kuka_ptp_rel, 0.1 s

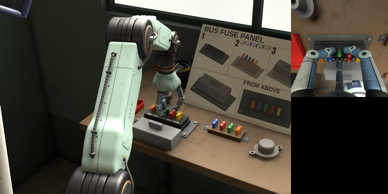R joints 6 32 78 1 59 136, 557 -57 53, 0 0 -100, -79 -61 0, 35, tips 0 -21 146, 18 10 147, -30 17 147. Torso joints 158. Base. Camera -704 -264 866, 84 19 -51, 18 -98 -6

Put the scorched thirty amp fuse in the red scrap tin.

PTP_REL {A1 0.01, A2 -0.18, A3 0.32, A4 0.00, A5 -0.16, A6 -0.01}
GRIP(29.4)
SET_thumb({thumb_x 0.0, thumb_y 1.2, thumb_z 0.0})
SET_index({index_x -1.3, index_y -1.2, index_z 0.0})
